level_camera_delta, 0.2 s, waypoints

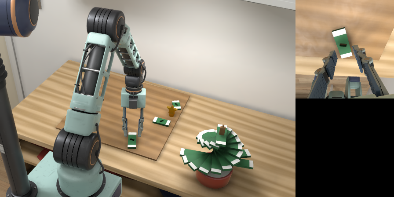R -21 1036 1114, 0 98 -21, 100 0 -1, 43. Base. Camera 1105, 2 61 79, 100 -4 0

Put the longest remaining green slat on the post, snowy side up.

R498505499500500500500 B500500500
